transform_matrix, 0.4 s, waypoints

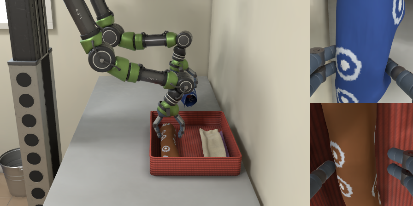R 485 -151 858, 8 0 -100, 100 1 8, 68, tips 0 -43 146, 12 42 147, -12 42 147. L 575 146 966, 39 0 -92, -92 -1 -39, 53, tips 0 34 145, 12 -36 147, -12 -36 147. Base. Camera 440 -1629 1587, -1 93 -37, 100 1 0
right matrix: -0.006 0.997 0.076 0.485 1.000 0.006 -0.003 -0.151 -0.004 0.076 -0.997 0.858; gripper: 0.068; thumb: 0.000 -0.043 0.146; index: 0.012 0.042 0.147; middle: -0.012 0.042 0.147
left matrix: 0.015 -0.921 0.388 0.575 -1.000 -0.014 0.004 0.146 0.002 -0.388 -0.922 0.966; gripper: 0.053; thumb: 0.000 0.034 0.145; index: 0.012 -0.036 0.147; middle: -0.012 -0.036 0.147
base: 0.000 0.000 0.000

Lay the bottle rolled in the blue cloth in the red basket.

right matrix: -0.006 0.996 0.087 0.484 1.000 0.006 -0.003 -0.151 -0.004 0.087 -0.996 0.865; middle: -0.012 0.043 0.147
left matrix: 0.015 -0.921 0.389 0.575 -1.000 -0.015 0.003 0.146 0.003 -0.389 -0.921 0.967; gripper: 0.038; thumb: 0.000 0.013 0.139; index: 0.012 -0.017 0.143; middle: -0.012 -0.017 0.143
